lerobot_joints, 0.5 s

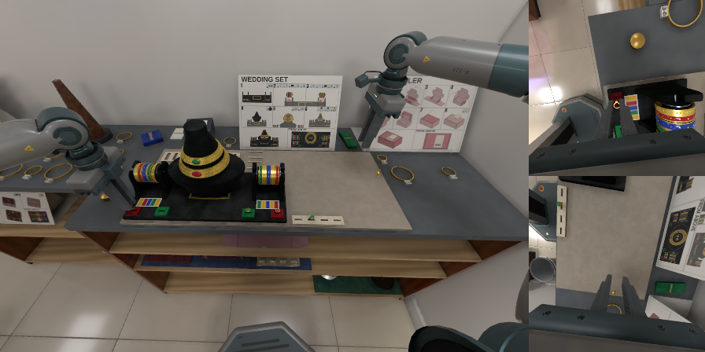R joints 110 54 -107 92 -78 89 -46, 628 -396 165, 0 0 -100, 99 -13 0, 24. L joints 89 63 -90 116 -91 89 -45, 525 360 70, 0 0 -100, 99 -13 0, 12. Torso joints 673. Base. Head -6 46. Camera 136 -9 549, 69 -8 -72, -11 -99 0
{"right_j1.pos": 110.0, "right_j2.pos": 54.1, "right_j3.pos": -106.9, "right_j4.pos": 91.9, "right_j5.pos": -78.4, "right_j6.pos": 89.1, "right_j7.pos": -46.5, "right_grip.pos": 19, "left_j1.pos": 89.4, "left_j2.pos": 63.4, "left_j3.pos": -90.4, "left_j4.pos": 116.0, "left_j5.pos": -90.7, "left_j6.pos": 89.1, "left_j7.pos": -45.0, "left_grip.pos": 10, "t1.pos": 672.9, "forward.pos": 0.0, "left.pos": 0.0, "turn_left.pos": 0.0, "pan.pos": -6.2, "tilt.pos": 45.8}

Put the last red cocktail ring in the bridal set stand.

{"right_j1.pos": 110.0, "right_j2.pos": 54.1, "right_j3.pos": -106.9, "right_j4.pos": 92.0, "right_j5.pos": -78.4, "right_j6.pos": 89.1, "right_j7.pos": -46.5, "right_grip.pos": 19, "left_j1.pos": 88.9, "left_j2.pos": 63.4, "left_j3.pos": -90.6, "left_j4.pos": 115.8, "left_j5.pos": -91.2, "left_j6.pos": 88.6, "left_j7.pos": -45.1, "left_grip.pos": 0, "t1.pos": 673.0, "forward.pos": 0.0, "left.pos": -0.2, "turn_left.pos": 0.0, "pan.pos": -6.2, "tilt.pos": 45.8}
